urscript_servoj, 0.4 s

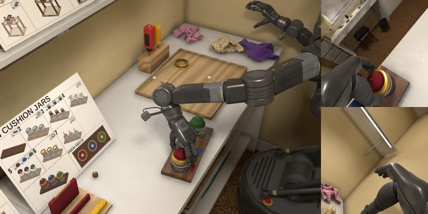R joints -20 10 16 141 3 -18 3, 411 -321 182, 89 -22 -41, 44 9 90, 96, tips 15 -12 123, 21 106 124, 4 106 125, -13 107 122, -28 104 102. L joints 96 64 -111 55 -99 107 -34, 384 638 76, 0 0 -100, 92 -39 0, 64, tips 15 -8 124, 24 -87 125, 6 -86 125, -10 -40 60, -21 -40 54. Torso joints 263. Base. Camera 43 1491 1025, 34 -70 -63, -90 -44 0
servoj([-0.3415, 0.1702, 0.2821, 2.4632, 0.0466, -0.3113, 0.0456]) # right
rq_move(0) # right
set_thumb([0.015, -0.012, 0.123]) # right
set_index([0.021, 0.106, 0.124]) # right
set_middle([0.004, 0.106, 0.125]) # right
set_ring([-0.013, 0.107, 0.122]) # right
set_little([-0.028, 0.104, 0.102]) # right
servoj([1.6796, 1.1149, -1.9301, 0.9583, -1.7227, 1.8666, -0.5903]) # left
rq_move(86) # left
set_thumb([0.015, -0.008, 0.124]) # left
set_index([0.024, -0.087, 0.125]) # left
set_middle([0.006, -0.086, 0.125]) # left
set_ring([-0.010, -0.040, 0.060]) # left
set_little([-0.021, -0.040, 0.054]) # left
set_torso([0.263])
set_base([0.000, 0.000, 0.0000])

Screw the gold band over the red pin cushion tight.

servoj([-0.3391, 0.1704, 0.2815, 2.4659, 0.0460, -0.3152, 0.0453]) # right
servoj([1.7709, 1.3494, -1.9756, 1.4399, -2.0689, 1.6295, -1.0251]) # left
rq_move(125) # left
set_thumb([0.016, -0.030, 0.122]) # left
set_index([0.023, -0.075, 0.125]) # left
set_middle([0.006, -0.076, 0.124]) # left
set_ring([-0.010, -0.041, 0.056]) # left
set_little([-0.021, -0.041, 0.051]) # left
set_base([0.000, 0.000, -0.0002])
